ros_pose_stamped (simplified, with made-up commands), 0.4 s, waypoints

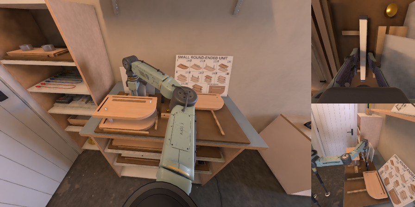R 810 194 48, 0 -1 -100, 100 1 0, 25. Base. Head 5 40. Camera 241 7 489, 76 7 -64, 9 -100 0
pose: {position: {x: 0.8101, y: 0.1940, z: 0.0485}, orientation: {x: 0.705, y: 0.709, z: -0.002, w: 0.002}}
gripper: {position: 0.0249}
base: {forward: 0.0000, left: 0.0000, turn_left: 0.000}
head: {pan: 0.088, tilt: 0.696}

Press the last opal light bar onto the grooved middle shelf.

pose: {position: {x: 0.8100, y: 0.1941, z: 0.0483}, orientation: {x: 0.705, y: 0.709, z: 0.000, w: -0.002}}
gripper: {position: 0.0000}
base: {forward: -0.0006, left: 0.0000, turn_left: 0.000}
